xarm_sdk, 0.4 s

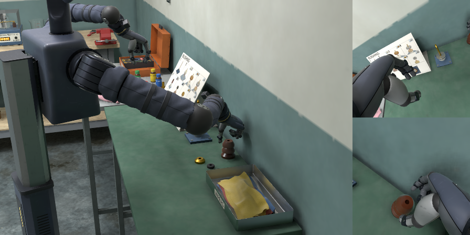R 636 -142 85, 3 24 -97, 99 -10 0, 42, tips 15 7 124, 15 86 125, 6 43 74, -10 40 67, -21 39 60. L 422 198 363, 0 -5 -100, -100 0 0, 33, tips 16 -22 125, 24 -71 126, 6 -71 126, -10 -40 66, -22 -39 59. Base. Camera -378 -1454 843, 47 80 -37, 86 -51 -2
right.set_servo_cartesian([636.0, -142.2, 84.7, 179.9, -14.2, 84.3])
right.set_gripper_position(375)
right.move_thumb(15.0, 7.3, 124.2)
right.move_index(14.9, 86.1, 125.1)
right.move_middle(5.6, 43.2, 74.4)
right.move_ring(-9.8, 40.2, 66.6)
right.move_little(-20.9, 38.7, 59.7)
left.set_servo_cartesian([422.4, 198.3, 363.3, 179.7, -2.8, -89.8])
left.set_gripper_position(296)
left.move_thumb(15.5, -22.4, 124.6)
left.move_index(23.5, -70.7, 125.6)
left.move_middle(6.3, -70.8, 125.5)
left.move_ring(-9.8, -40.0, 65.9)
left.move_little(-21.6, -39.0, 59.4)
base.move(0.0, 0.0, 0.0)

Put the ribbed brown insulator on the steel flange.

right.set_servo_cartesian([635.8, -141.9, 72.9, 179.9, -14.2, 84.2])
right.set_gripper_position(380)
right.move_thumb(15.0, 6.6, 124.2)
right.move_index(15.0, 86.3, 125.1)
right.move_middle(5.6, 43.2, 74.5)
right.move_ring(-9.5, 40.2, 66.5)
right.move_little(-21.4, 38.6, 59.8)
left.set_servo_cartesian([422.3, 198.4, 363.2, 179.7, -2.8, -89.8])
left.set_gripper_position(297)
left.move_thumb(15.4, -22.1, 124.6)
left.move_index(23.9, -71.2, 125.6)
left.move_ring(-9.9, -40.5, 65.7)
left.move_little(-21.2, -39.2, 59.1)
